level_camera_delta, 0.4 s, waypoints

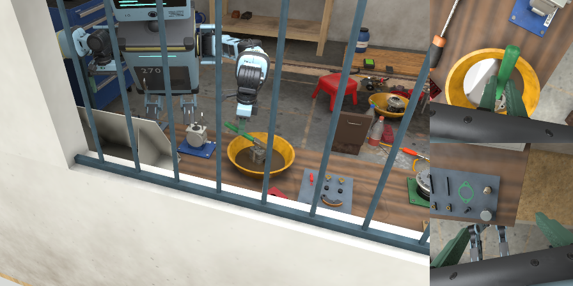R -448 680 1293, 0 100 0, -100 0 0, 110. L 88 700 1016, -9 100 1, 16 0 99, 16. Base. Camera 846, -1 60 80, 100 1 0

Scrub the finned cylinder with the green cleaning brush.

R500500500 L499500497500500500484 B500500500
